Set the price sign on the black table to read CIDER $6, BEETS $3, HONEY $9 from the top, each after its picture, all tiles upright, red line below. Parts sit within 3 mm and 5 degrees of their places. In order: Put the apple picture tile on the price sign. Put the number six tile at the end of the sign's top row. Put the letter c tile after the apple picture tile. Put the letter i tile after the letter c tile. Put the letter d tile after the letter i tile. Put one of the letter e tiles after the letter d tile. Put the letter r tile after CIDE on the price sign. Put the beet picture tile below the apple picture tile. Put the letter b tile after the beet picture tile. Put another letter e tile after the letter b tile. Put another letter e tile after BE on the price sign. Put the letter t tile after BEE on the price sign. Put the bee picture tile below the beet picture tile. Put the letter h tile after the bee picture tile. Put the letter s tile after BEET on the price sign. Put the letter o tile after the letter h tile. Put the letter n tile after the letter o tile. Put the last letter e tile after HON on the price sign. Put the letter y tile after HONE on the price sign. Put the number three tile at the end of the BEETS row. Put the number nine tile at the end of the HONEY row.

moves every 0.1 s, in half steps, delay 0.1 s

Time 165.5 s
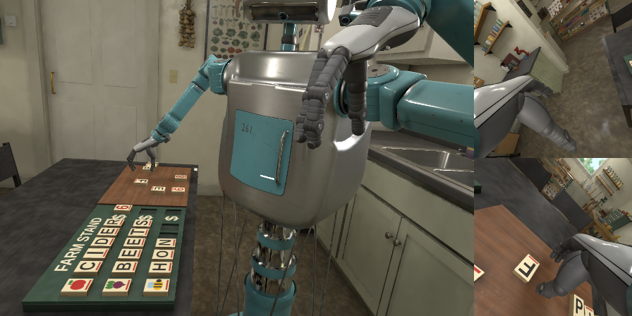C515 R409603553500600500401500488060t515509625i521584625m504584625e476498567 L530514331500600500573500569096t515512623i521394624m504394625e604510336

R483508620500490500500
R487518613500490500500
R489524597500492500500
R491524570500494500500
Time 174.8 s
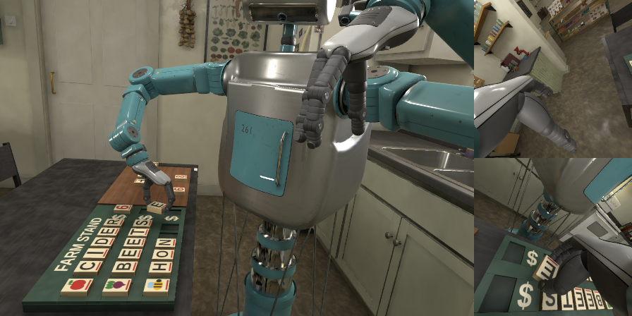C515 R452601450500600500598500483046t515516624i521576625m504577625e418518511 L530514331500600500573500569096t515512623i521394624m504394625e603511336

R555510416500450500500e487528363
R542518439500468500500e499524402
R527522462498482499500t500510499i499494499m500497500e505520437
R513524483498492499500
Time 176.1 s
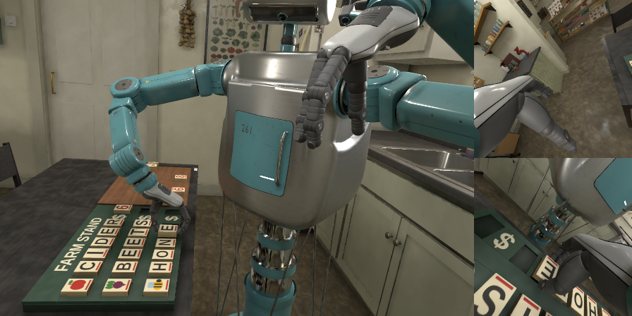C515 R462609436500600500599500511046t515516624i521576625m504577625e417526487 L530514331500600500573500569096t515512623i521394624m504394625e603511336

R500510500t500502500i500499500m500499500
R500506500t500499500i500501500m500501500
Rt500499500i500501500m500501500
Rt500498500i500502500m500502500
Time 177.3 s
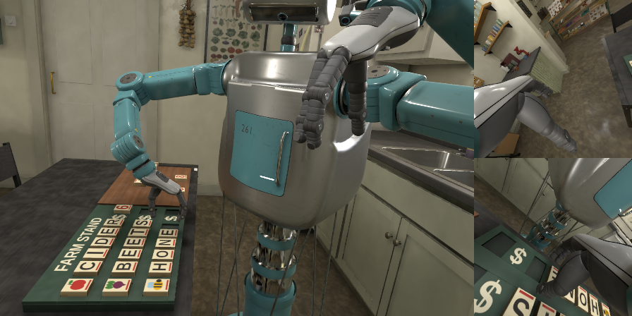C515 R456602452500600500600500496060t515509625i521584625m504584625e418518513 L530514331500600500573500568096t515512623i521394624m504394625e603511336

R454492626502542501500
R453496628502546501500
R453498628500550500500
R453500628500554500500
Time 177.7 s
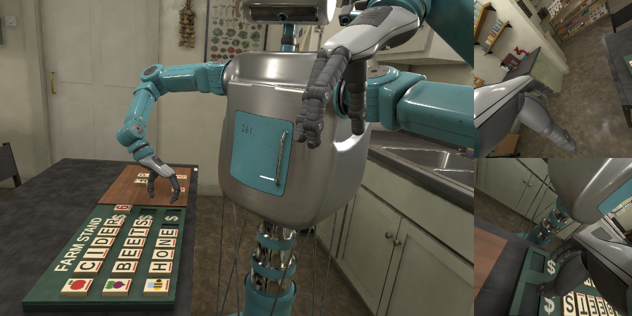C515 R446601479500600500593500464060t515509625i521584625m504584625e434510543 L530514331500600500573500569096t515512623i521394624m504394625e603511336

R453500628502556501500e592464586
R453502628502560501500e591470569
R453502628500564500500e586478556
R453500630502568501500e577484543
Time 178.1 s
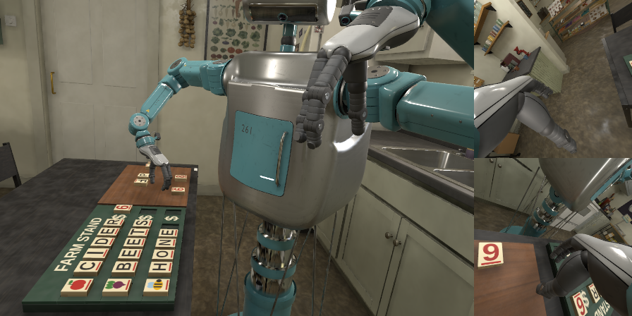C515 R436601506500600500570500428060t515509625i521584625m504584625e453503559 L530514331500600500573500569096t515512623i521394624m504394625e603511336

R453500628502572501500e568492532
R454500626500576500500e561502526
R454500626500578500500e559510521
R454500626502582501500e549516516
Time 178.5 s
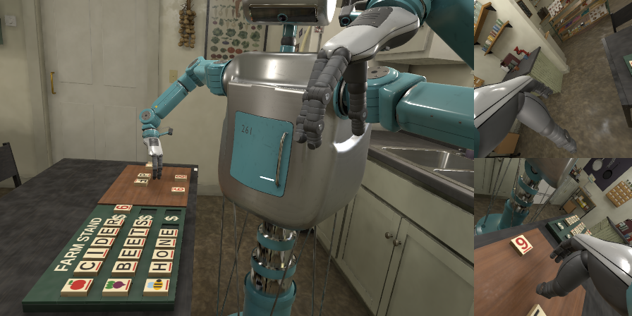C515 R427601534500600499522499402060t515509625i521584625m504584625e467503565 L530513331500600500573500569096t515512623i521394624m504394625e603511336

R454502626502584501500e538520511
R455502622502586501500e529524508
R457504617502586501500e524524505
R460506613500586500500
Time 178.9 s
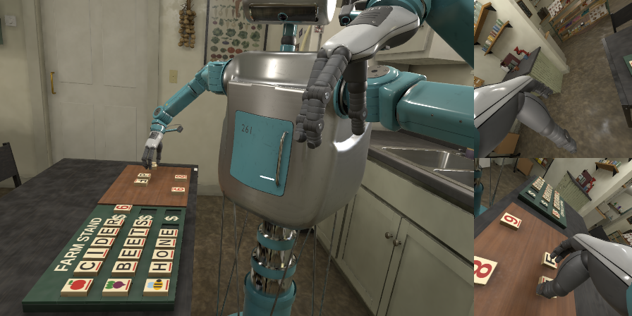C515 R417601561500600500460500408060t515509625i521584625m504584625e474508566 L530514331500600500573500569096t515512623i521394624m504394625e603511336

R459512607500584500500
R461518601502582501500
R465524588502574501500
R471528573502562501500e494542492
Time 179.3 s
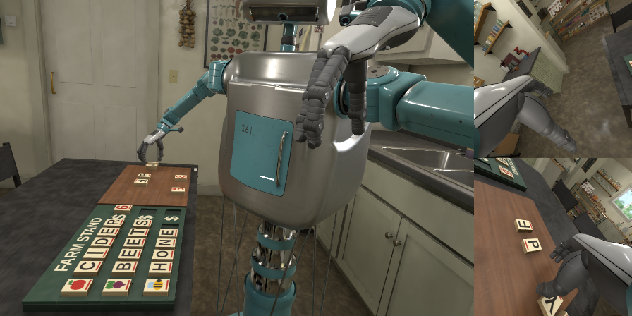C515 R410604583500600499415500448060t515509625i521584625m504584625e473515566 L530514331500600500573500569096t515512623i521394624m504394625e603511336

R477526552502546501500e500542492
R485520531502530501500e500530494
R492512514e497518495
hold
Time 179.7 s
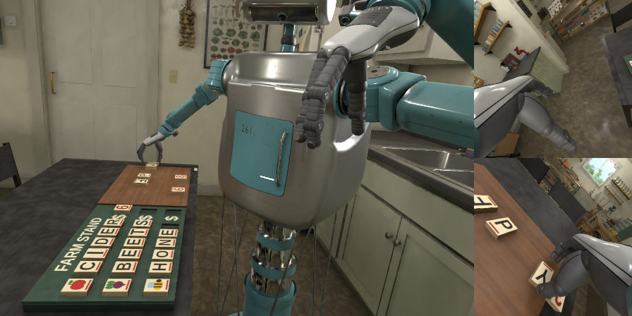C515 R406609593500600499403500476060t515509625i521584625m504584625e473522564 L530513331500600500573500569096t515512623i521394624m504394625e603511336

hold
hold
R502508499500502500500
R502518499
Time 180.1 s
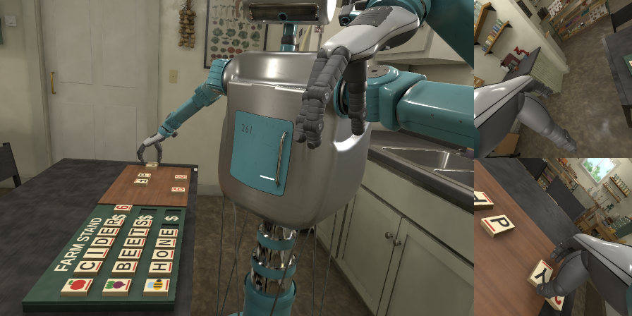C515 R406610593500600500403500476060t515509625i521584625m504584625e473522564 L530514331500600500573500569096t515512623i521394624m504394625e603511336

R502522501e498524493
R500520500t500504500i500497500m500497500e500526492
R500516500t500506500i500495500m500495500e498520493
R500510500i500495500m500495500e497514495
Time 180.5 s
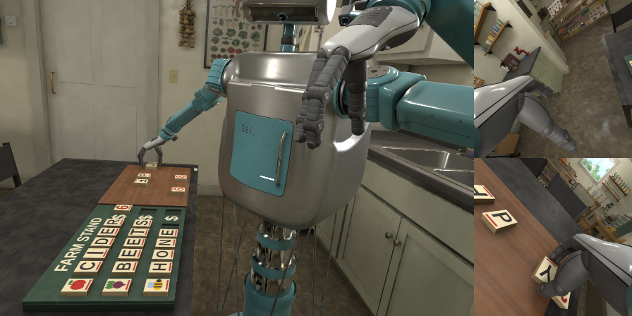C515 R406614593500600499403500477054t515512625i521581625m504582625e472527563 L530514331500600500573500569096t515512623i521394624m504394625e603511336

R500504500t500504500i500495500m500495500e501508498
R500498500t500504500m500496500e502498501
R500488500t500508499i500495499m500497499e507488504
R501474496500498500500t501520496i500488498m501495498e511476512
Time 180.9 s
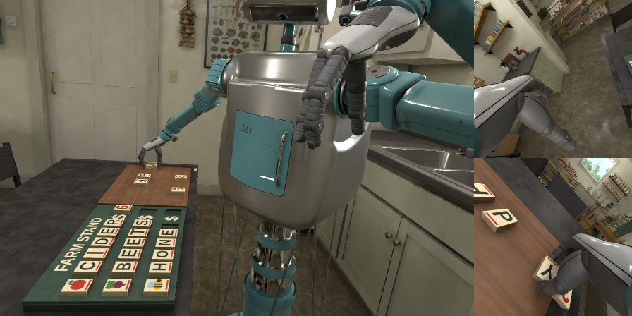C515 R406614594500600500403500477047t515515625i521577625m504578625e473527563 L530513331500600500573500569096t515512623i521394624m504394625e603511336

R506464485500490500500t502527494i500483497m501492498e518460516
R514460466500480500500t502523495i500486497m500493498e531454517
R524462438500464500500t502520496i499486498m500491499e539454517
R533464414500448500500t501517497i499488498m500492499e538454513
